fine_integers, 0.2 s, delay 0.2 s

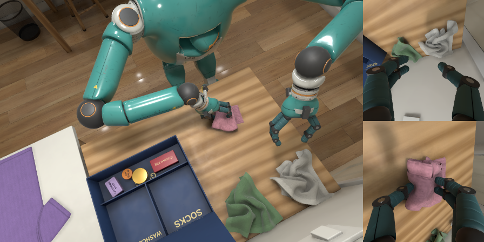R 407 -21 31, 12 48 -87, 24 84 49, 42, tips 0 -29 145, 12 30 147, -12 29 147. L 619 98 202, 48 -17 -86, 34 94 0, 60, tips 0 39 146, 12 -38 147, -12 -38 147. Base. Camera 719 -216 852, -39 5 -92, 34 94 -9
40749,-2057,3060,4118,29556,7807,4151,0,-2886,14535,1152,3007,14665,-1152,2943,14668,61935,9847,20225,4502,25763,-1184,5981,0,3883,14553,1151,-3820,14664,-1152,-3796,14653,0,0,0

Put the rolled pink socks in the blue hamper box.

40961,-1524,3012,3989,28840,9488,2742,0,-2101,14532,1152,2277,14672,-1151,2198,14673,61944,9861,20220,4500,25764,-1181,6037,0,3906,14554,1152,-3842,14691,-1151,-3848,14650,2,1,0
